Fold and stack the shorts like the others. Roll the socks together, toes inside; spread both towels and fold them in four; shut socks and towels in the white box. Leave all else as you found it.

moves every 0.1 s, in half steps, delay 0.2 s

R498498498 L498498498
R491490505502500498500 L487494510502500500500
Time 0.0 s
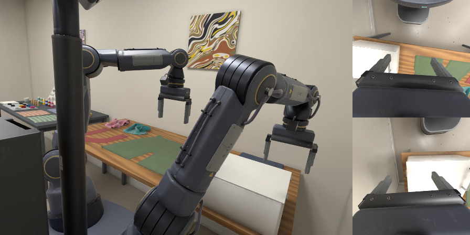C513 R595568396500600500415500552110e533501347 L499546436500600500415500552110e424497415

R482476515506500497500 L476488528506500497500
R471460524507500495500 L460482546507500495500
R464452531509500495500 L451476557509500493500
R461446536509500495500 L447474566509500493500
R459442538511500492500 L445470570511500494500
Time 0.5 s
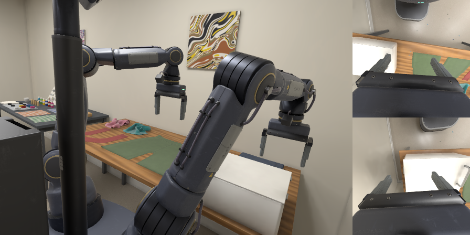C513 R590561400503600505415500552110e531500344 L493543445503600505415500552110e418497416

R455438543511500492500 L440468577513500494500
R453436543513500492500 L436468578513500492500
R454436545513500492500 L434468580513500492500
R453436543513500492500 L436468580513500492500
R455436541511500492500 L438466577513500492500
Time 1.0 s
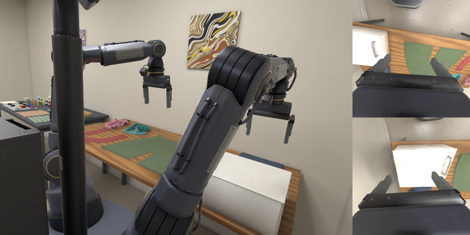C513 R579545412510598515415500552110e527499340 L478535465509598515415500552110e407497417

R455436543513500494500 L438466577513500492500
R459442538511500494500 L443470571513500494500
R463446536511500494500 L449472566511500494500
R466452531509500495500 L455476557509498495500
R469458526509498495500 L459478550509498495500
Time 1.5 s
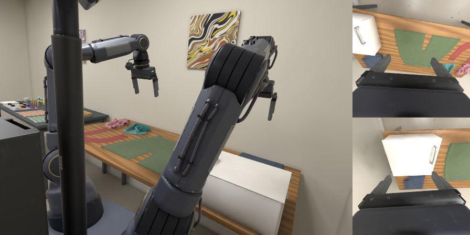C513 R569530422516596525415500553110e526498341 L463527484516596525415500553110e402498417

R480472517 L472484532
hold
L498498500
L500500498
hold
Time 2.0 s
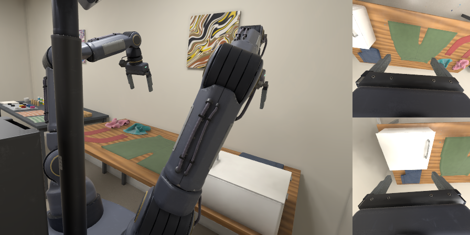C513 R564524427518594529415500552110e525498343 L458524492518594529415500552110e402498418

hold
R498498498
R497498496 L499498496
hold
R497498496
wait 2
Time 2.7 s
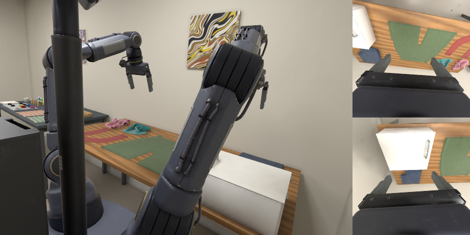C513 R564524426518594529415500552110e525498343 L458524492518594529415500552110e402498418

B500501500
B500506499
B501516498
B502528497
B503539496
B503548495
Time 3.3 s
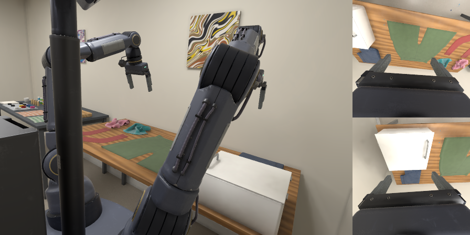C513 R560524428517594529415500552110e520498346 L454524494518594529415500552110e397498421

B503556495
L497498496 B504562494
B504565493
B505570492
B504570493
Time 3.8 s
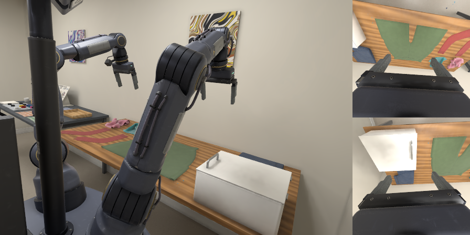C513 R538524443518594529416500554110e496498361 L433524511518594529416500554110e374498440

B504569493
B504567493
B504561494
B503554495
B503546495
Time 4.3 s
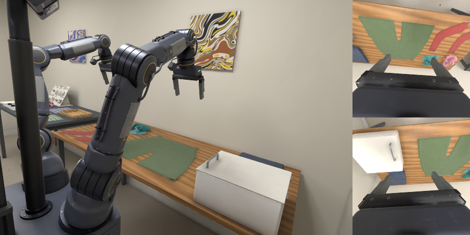C513 R510524462519594528417500556110e468498380 L407524533519594528417500556110e348498461

B502537496
B502525498
B501515499
hold
hold
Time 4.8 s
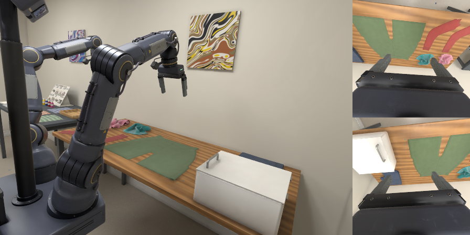C513 R498524471519594528418500557110e454498390 L395524543520594528418500557110e335498473

hold
hold
hold
R498496498 L498496498
R499486496e500488500 L500486498e502488500
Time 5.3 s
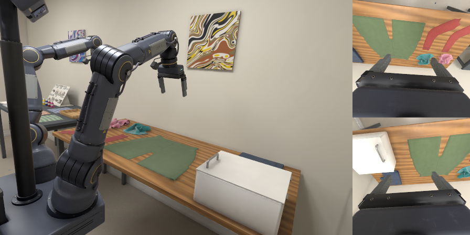C513 R498524471519594528418500557110e454498390 L396524543519594528418500557110e335498473

R500470498e500470500 L500470498e500470500
R498456498e500456502 L500456498e500458500
R498446498e501456504 L497446496e504456501
R498448498e501458506 L498448498e504458501
R500450498e501458504 L500450498e504458501
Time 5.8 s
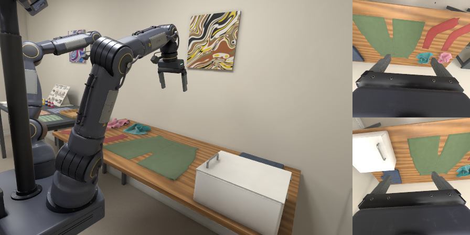C513 R498516471519594528418500557110e454491390 L396516543519594528418500557110e335491473

R500456498e500458502 L500456498e502458502
R499458496e500458500 L497458496e500458500
R497460496e500458500 L498460498e500458500
R498456498e500458500 L498456498e500458500
R498456498e500456502 L500456498e500456502
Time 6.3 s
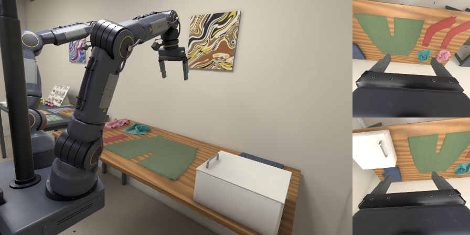C513 R498504471519594528418500557110e454480391 L396504543519594528418500557110e336480473

R500462498e500456498 L498462498e498456498
R498476498e499462494 L498476498e495462497
R498488498
hold
hold
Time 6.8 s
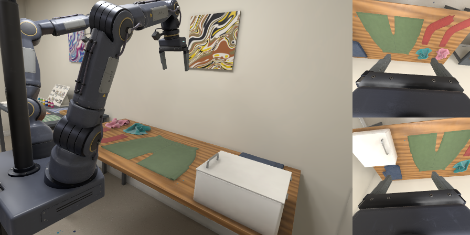C513 R498497471519594528418500557110e454470390 L396497543519594528418500557110e335470473

hold
hold
hold
B501505496
B503513491
B505522484
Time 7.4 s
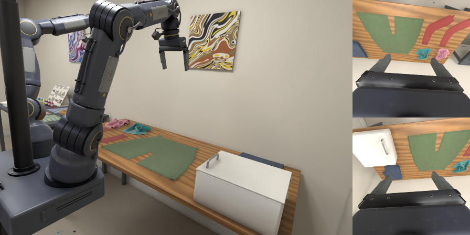C513 R498497471519594528418500557110e453471390 L396497543519594528418500557110e335470473

B507529479
B509537474
B511544469
B513550464
R496498501 B515555460
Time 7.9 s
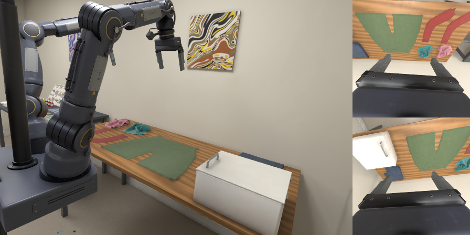C513 R492497474521594526423500564110e441471397 L396497554522594526423500564110e330470489

L498498498 B517561456
B518566453
B519569450
B519571448
B519571448
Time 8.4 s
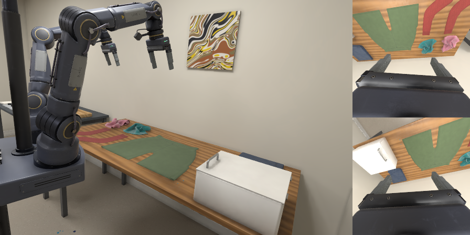C513 R481497481525594523434500575110e418471413 L399497575526594522434500575110e323470522

B519570449
B520569450
B519568451
B518568451
B516563455
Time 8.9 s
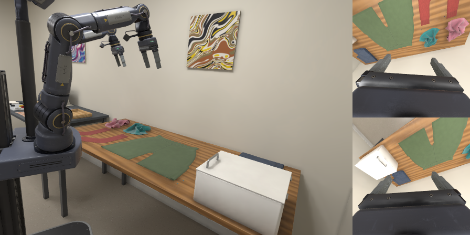C513 R470497491529594517449500586110e395471436 L407497599529594517449500586110e322470561

B516559458
B514552463
B512546466
B510540470
B508532477
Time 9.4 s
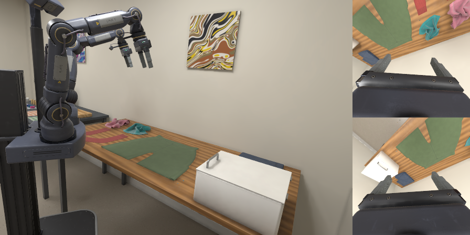C513 R462497501531594513463500593110e380471457 L415497617531594513463500593110e326470591

B506526482
B504517488
B502508494
hold
hold
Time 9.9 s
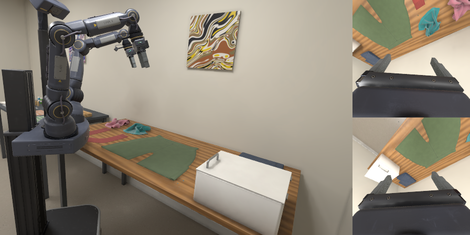C513 R459496506532594511468500595110e375471466 L419497624532594511468500595110e329470603

hold
hold
R487516510500496500500 L505516503500498500500
R476534517500490500495 L513534504500494500495
R469546524500486500500 L519548503500492500500
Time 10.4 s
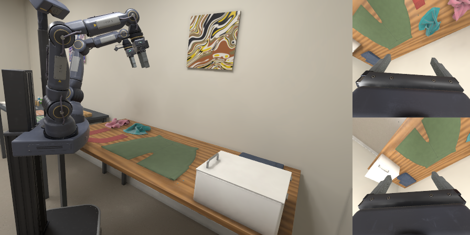C513 R459498505532594511467500594110e375471465 L420498624532594511468500595110e329470603

R467550527498486500492 L519550505500492500492
R464556529498486500500 L521556507498492502500
R460560534500484502492 L523560509498490502500
R457566536500480502500 L527566508498490500496
R457568536498480502496 L529568506500490500492
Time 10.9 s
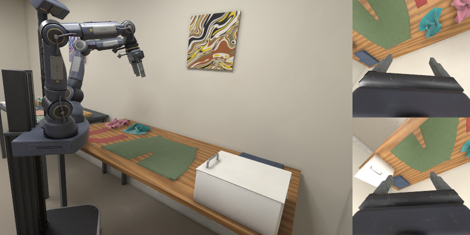C513 R450512513530594514455501589099e370471460 L426512625530595513460500592102e333471603

R453574539498480500500 L529574508500488500500
R451576541500478500496 L531578508500488500496
R448580544500478502500 L534580509498488500500
R448580544498478502495 L534580509498488500496
R448584546498476502500 L534584509500486502500
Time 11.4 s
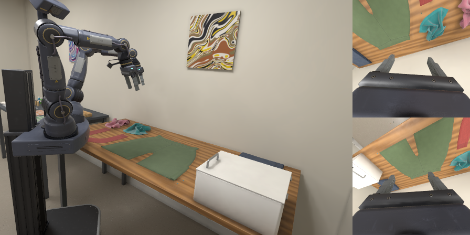C513 R439531524526595519439501579091e368471458 L435532628528595515451501587090e342472602

R446586546498476500496 L534586509500486502495
R446588546498476500500 L536586509500488500500
R444588546500476502495 L536586511498488500496
R444588548500474502500 L536588511498486500500
R444588546498474502496 L538588511498486500496
